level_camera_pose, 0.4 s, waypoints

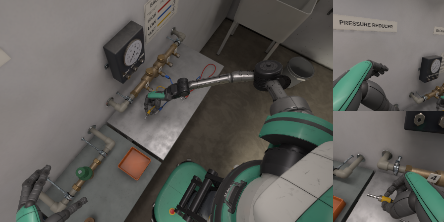R -26 849 371, -27 83 -49, -84 4 54, 2, tips 15 35 124, 17 58 125, 7 45 64, -10 41 57, -22 41 52. L -213 502 15, 22 65 73, 71 40 -58, 96, tips 15 12 123, 21 -106 124, 4 -106 125, -13 -107 122, -28 -104 102. Base. Camera 990, 6 91 40, 100 -7 0
R493712343473583451416504554002t500500500i500500500m500500500r500500500l500500500 L447626254522565573571540442096t500500500i500500500m500500500r500500500l500500500 B500500500

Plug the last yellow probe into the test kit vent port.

R495696346462580454436513576000t501514495i501487495m500500499r500501499
